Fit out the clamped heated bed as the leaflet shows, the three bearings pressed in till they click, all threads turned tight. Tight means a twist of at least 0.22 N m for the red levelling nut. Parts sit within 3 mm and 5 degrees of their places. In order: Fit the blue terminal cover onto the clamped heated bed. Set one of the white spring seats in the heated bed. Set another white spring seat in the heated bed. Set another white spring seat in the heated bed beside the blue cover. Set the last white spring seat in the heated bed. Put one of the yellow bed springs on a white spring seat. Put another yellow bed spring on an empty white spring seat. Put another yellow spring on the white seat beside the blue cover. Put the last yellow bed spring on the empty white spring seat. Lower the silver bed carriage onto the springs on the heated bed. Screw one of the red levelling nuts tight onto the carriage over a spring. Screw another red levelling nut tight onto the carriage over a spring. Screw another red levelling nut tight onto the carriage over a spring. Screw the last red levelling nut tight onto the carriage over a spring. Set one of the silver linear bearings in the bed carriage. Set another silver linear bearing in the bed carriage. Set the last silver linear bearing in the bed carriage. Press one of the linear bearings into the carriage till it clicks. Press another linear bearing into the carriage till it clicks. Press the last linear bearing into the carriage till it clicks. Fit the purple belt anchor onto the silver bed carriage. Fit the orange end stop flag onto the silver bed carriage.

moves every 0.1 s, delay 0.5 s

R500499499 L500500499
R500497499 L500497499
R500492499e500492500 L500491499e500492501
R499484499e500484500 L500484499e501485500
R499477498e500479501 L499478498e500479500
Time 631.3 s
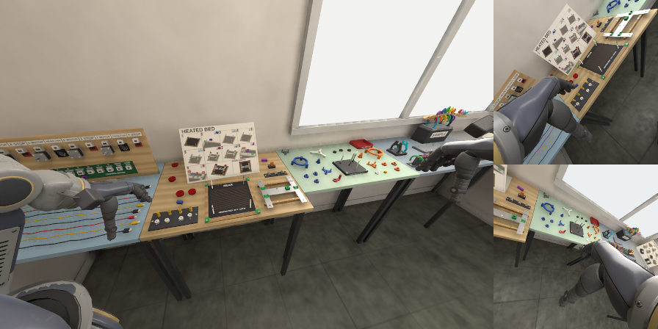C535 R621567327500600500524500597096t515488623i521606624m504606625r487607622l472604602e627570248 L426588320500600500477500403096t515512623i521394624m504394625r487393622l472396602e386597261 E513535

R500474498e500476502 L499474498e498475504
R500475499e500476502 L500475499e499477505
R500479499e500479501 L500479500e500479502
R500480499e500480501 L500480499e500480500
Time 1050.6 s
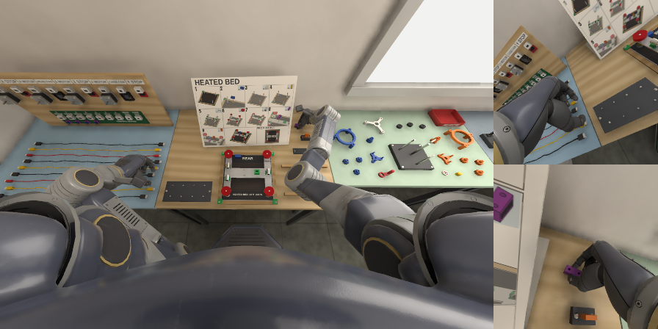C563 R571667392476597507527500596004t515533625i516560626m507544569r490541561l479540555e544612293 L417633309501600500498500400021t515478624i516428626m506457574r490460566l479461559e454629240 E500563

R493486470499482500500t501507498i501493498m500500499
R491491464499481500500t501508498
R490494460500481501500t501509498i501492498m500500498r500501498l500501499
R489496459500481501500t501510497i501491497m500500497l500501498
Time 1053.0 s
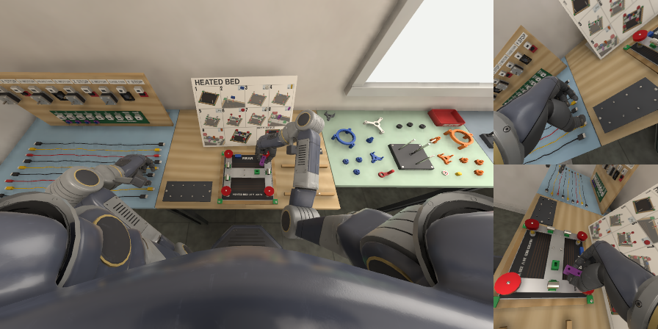C563 R517648331492597477406500533004t516533625i515560626m507544567r490542560l479540554e540626266 L417633309501600500498500400021t515478624i516428626m506457574r490460566l479461559e454629240 E500563

R496509497
R500508498
R501504499
hold
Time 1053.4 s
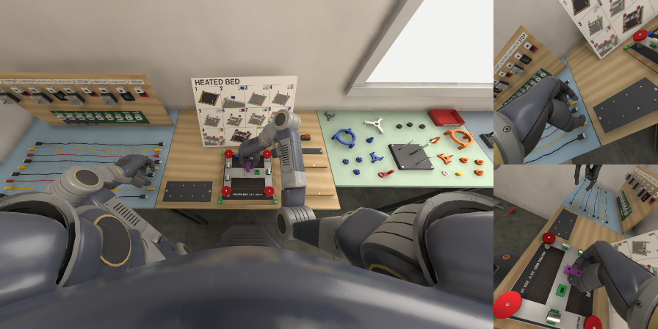C563 R502648324498597476400500508004t516533625i515560626m507544567r490542560l479540554e536625267 L417633309501600500498500400021t515478624i516428626m506457574r490460566l479461559e454629240 E500563

hold
hold
R501500499
hold
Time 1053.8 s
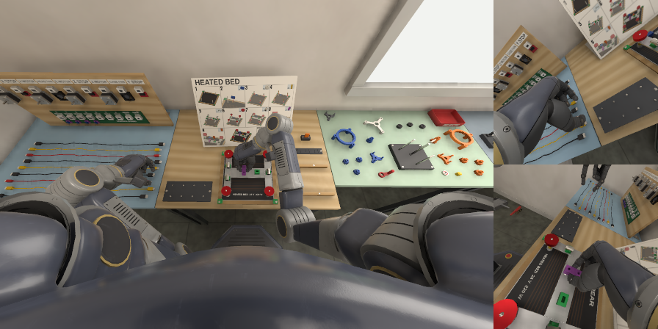C563 R499651322499597476400500506004t516533625i515560626m507544567r490542560l479540554e537625265 L417633309501600500498500400021t515478624i516428626m506457574r490460566l479461559e454629240 E500563

hold
R501500500500500501500
hold
R501499499500499501500
R501499499
R501500499500499501500
R501500499500499501500
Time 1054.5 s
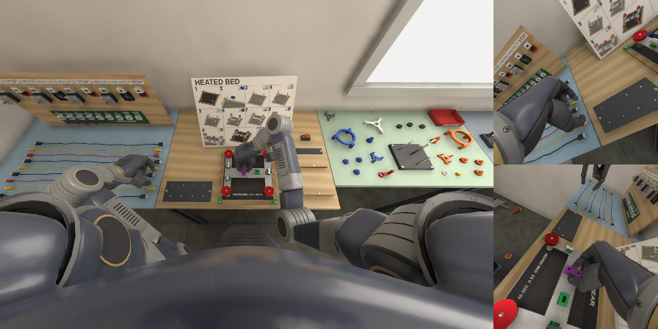C563 R499652322499597476400500506004t516533625i515560626m507544567r490542560l479540554e537625265 L417633309501600500498500400021t515478624i516428626m506457574r490460566l479461559e454629240 E500563

R501501499500499501500t500505499i501494498m500500501r500499501l500500501
R500502499
R500504499
R501505499
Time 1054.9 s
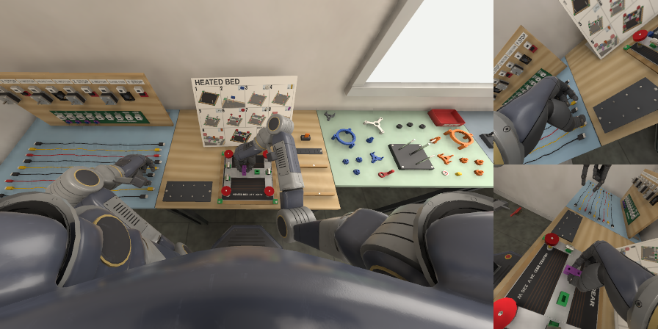C563 R499652322498597476400499505004t516533625i515560626m507544567r490542560l479540554e537625266 L417633309501600500498500400021t515478624i516428626m506457574r490460566l479461559e454629240 E500563

R501504499
hold
hold
hold
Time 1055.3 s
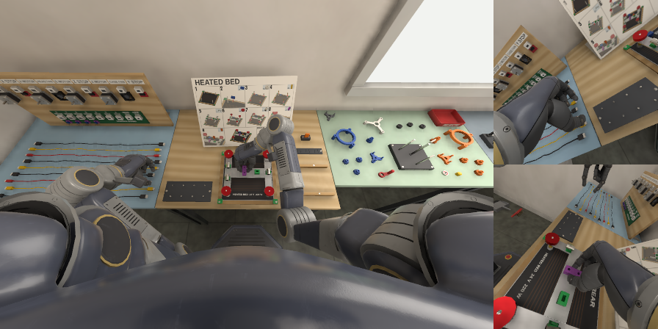C563 R499653323497597476400498504004t515532625i516559626m507544568r490541561l479540555e537625266 L417633309501600500498500400021t515478624i516428626m506457574r490460566l479461559e454629240 E500563

hold
R500502499
R500504499t501504499i501496499
R501503499t500501500i500499500
Rt500499500i500501500
Rt500497500i500502500
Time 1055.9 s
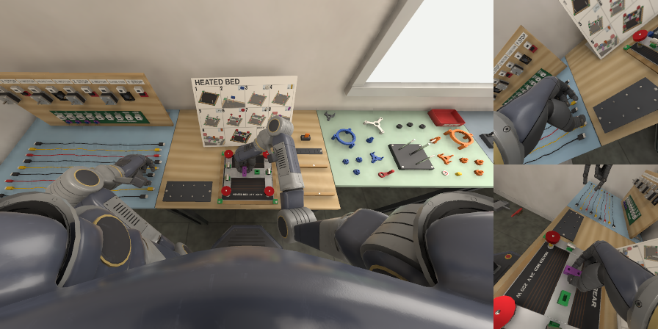C563 R499654322497597476400498504004t515532625i516559626m507544568r490541561l479540555e537626265 L417633309501600500498500400021t515478624i516428626m506457574r490460566l479461559e454629240 E500563

Rt500496500i500503500
Rt499494500i499504499
Rt499490500i499508499m500500502r500500502l500500502
Rt499489500
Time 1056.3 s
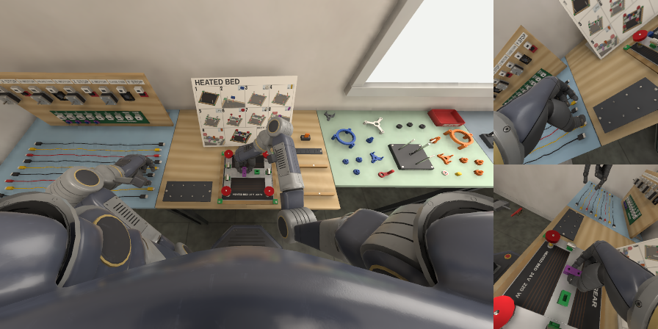C563 R499655323497597476400498504005t516532625i516560626m507544568r490541561l479540555e537626265 L417633309501600500498500400021t515478624i516428626m506457574r490460566l479461559e454629240 E500563

Rt499490500m499500502r500500502
Rm499500502r500500502l500500502
Rm500500502r500500502
Rm500500502r500500502
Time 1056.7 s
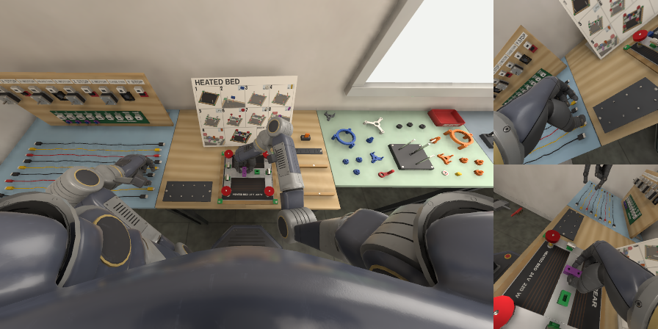C563 R499655323497597476400498504009t516530624i515564625m507544568r490541561l478540555e537626265 L417633309501600500498500400021t515478624i516428626m506457574r490460566l479461559e454629240 E500563

Rm500500502l501500501
Rt499498501m500500502r500499501
Rm500500502r500499501
Rt499499501l500499501
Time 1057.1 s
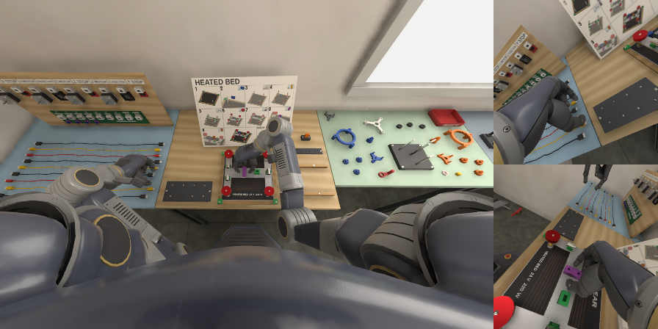C563 R499655323497597476400498504020t515522624i515570625m506543571r490541564l478540558e537626265 L417633309501600500498500400021t515478624i516428626m506457574r490460566l479461559e454629240 E500563

R501500499
R501496499
R502490499500501500500t499503500i500497500
R506485502501505500500t500506500
R511483506502509499500t500503499i501500500
R517487509501513498500t501512497i501490498m500500499r500500499l500500499
R522493512501516498500t501502500i500498500m500501500r500501500l501500500
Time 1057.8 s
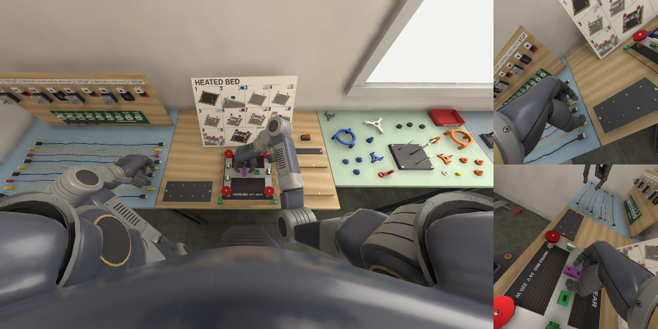C563 R499655323497597476400498504020t515522625i515570625m506543574r490540566l479539560e537626265 L417633309501600500498500400021t515478624i516428626m506457574r490460566l479461559e454629240 E500563

R527497516502517498500t501509498i501492498m500500499r500500499l500500499
R530499519502518498500t500496501i499503501m500500501r500500501l500500501
R531500520502518497500
R532500520503517497500
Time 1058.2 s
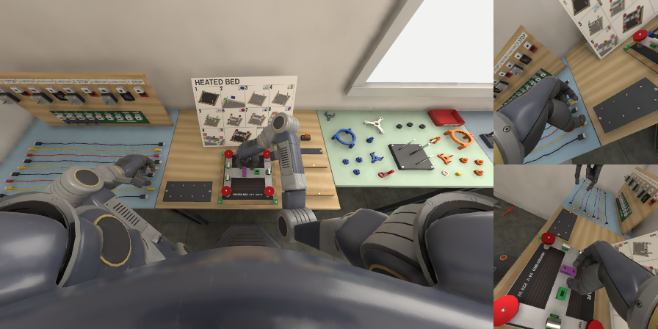C563 R503649325496597478401499513015t515526624i516568625m506543574r490540566l478539560e538626265 L417633309501600500498500400021t515478624i516428626m506457574r490460566l479461559e454629240 E500563

R532500520502517497500
R532500520502518497500e498498505
R532500520503518497500
R532500520502517498500
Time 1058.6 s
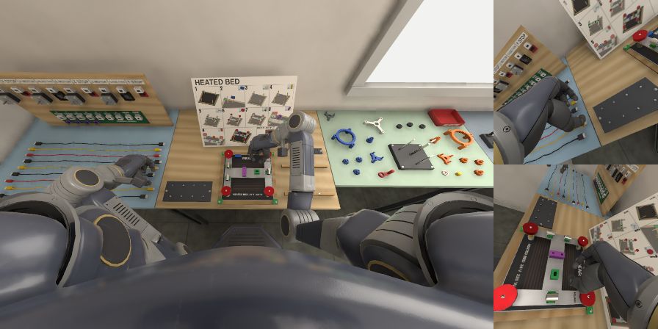C563 R515648332494598481408502539008t515531623i516563625m506543574r490540566l478539560e539626265 L417633309501600500498500400021t515478624i516428626m506457574r490460566l479461559e454629240 E500563

R532500520502517498500
R532500520503517497500
R532501520502518497500
R532500520502518497500
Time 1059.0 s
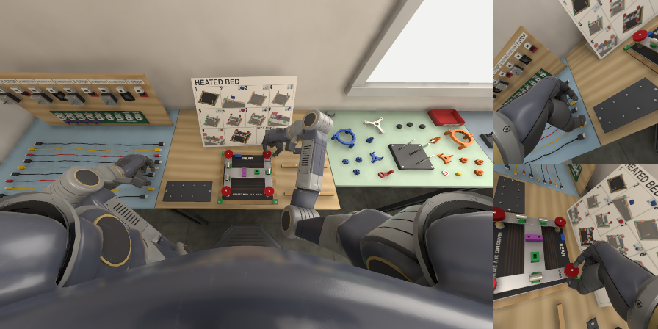C563 R529648342493599486422504563012t515527624i515566625m507543574r490540566l478539560e540626266 L417633309501600500498500400021t515478624i516428626m506457574r490460566l479461559e454629240 E500563

R532499520503517497500
R531500520503517497500
R531500520502518497500
R532500520502518497500
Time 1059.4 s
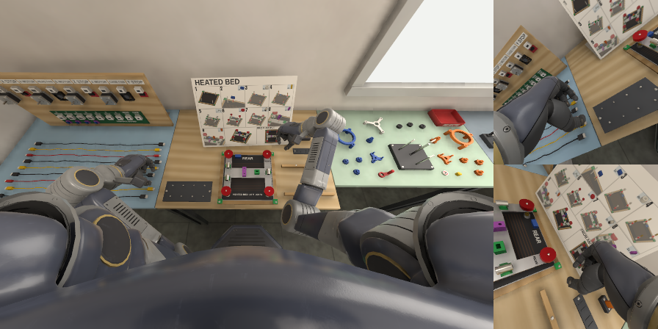C563 R543649351494599491442504581012t515527624i515566625m507543574r490540566l478539560e541625269 L417633309501600500498500400021t515478624i516428626m506457574r490460566l479461559e454629240 E500563

R531500519503517497500
R529501518503517498500e498494512
R524501516502516498500
R520503513502513498500
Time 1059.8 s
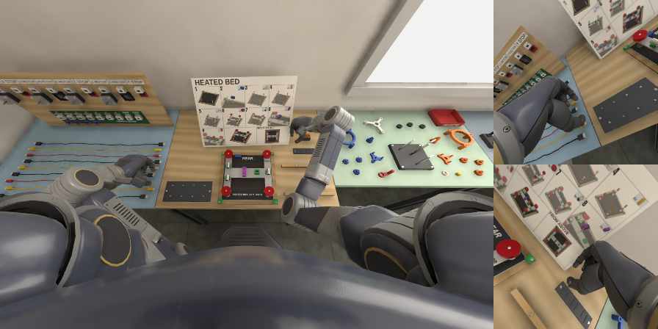C563 R557649361496600495466503594012t515527624i515566625m507543574r490540566l478539560e541623274 L417633309501600500498500400021t515478624i516428626m506457574r490460566l479461559e454629240 E500563

R515506508501508498500
R509508504
R503508502
R501507500
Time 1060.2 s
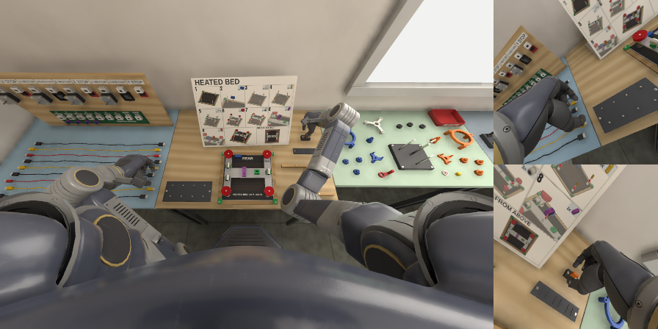C563 R571649369498600499492501600012t515527624i515566625m507543574r490540566l478539560e541621279 L417633309501600500498500400021t515478624i516428626m506457574r490460566l479461559e454629240 E500563

R500505499
hold
hold
hold
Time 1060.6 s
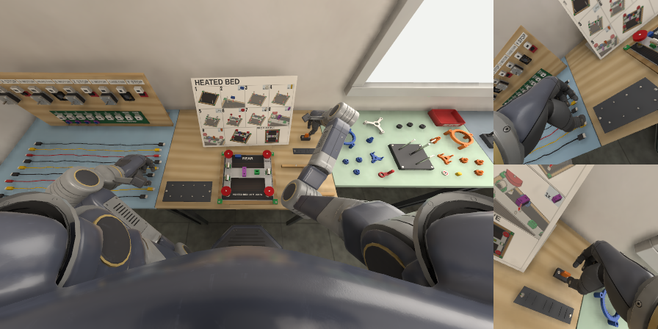C563 R576652373500600500502500600012t515527624i515566625m507543574r490540566l478539560e542620282 L417633309501600500498500400021t515478624i516428626m506457574r490460566l479461559e454629240 E500563

hold
R500506499
R500514499
R500515499
R500512498
R500507499
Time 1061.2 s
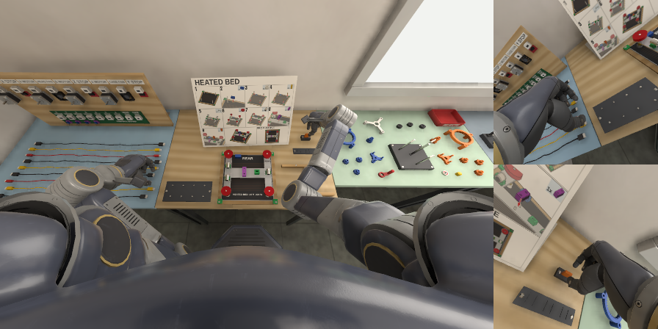C563 R576654373500600500502500600012t515527624i515566625m507543574r490540566l478539560e542620282 L417633309501600500498500400021t515478624i516428626m506457574r490460566l479461559e454629240 E500563

R500502499
hold
Rt500504500i500496500
Rt500505500
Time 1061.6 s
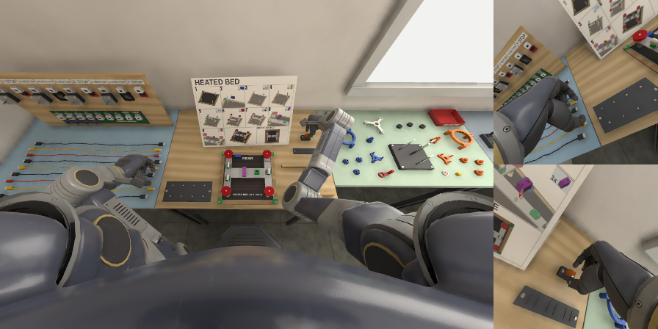C563 R576659373500600500502500600012t515527624i515566625m507543574r490540566l478539560e542621280 L417633309501600500498500400021t515478624i516428626m506457574r490460566l479461559e454629240 E500563

Ri501495500
Rt500504500i501495500
Rt500503500i501495500
Rt500503500i500495500
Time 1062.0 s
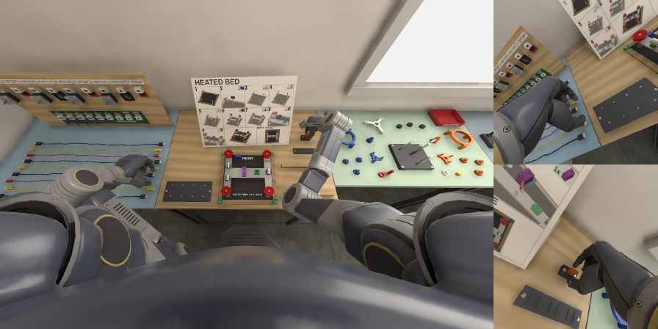C563 R576661373500600500502500600012t515527624i515566625m507543574r490540566l478539560e542621280 L417633309501600500498500400021t515478624i516428626m506457574r490460566l479461559e454629240 E500563

Rt500504500i500495500
Ri500495500
Rt500504500i501495500
Rt500502499i501497499l501500499
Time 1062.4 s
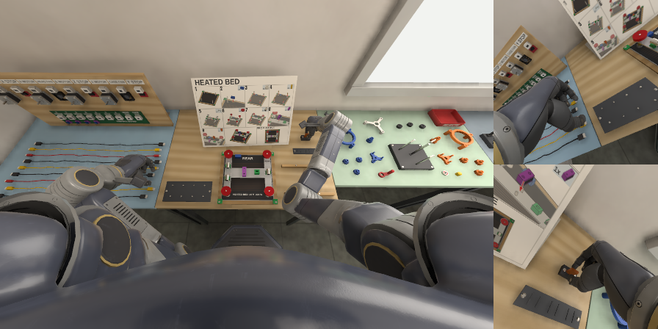C563 R576661373500600500502500600003t515533624i516560625m507543574r490540566l478539560e542621280 L417633309501600500498500400021t515478624i516428626m506457574r490460566l479461559e454629240 E500563

Rt500506498i501493497m500500498r500500498l501500498
Rt500508497i501491496m500500497r500500497l501500497
Rt501509497i501493497m500500497r500500497
Ri501494497m500500497r500500497l501500497
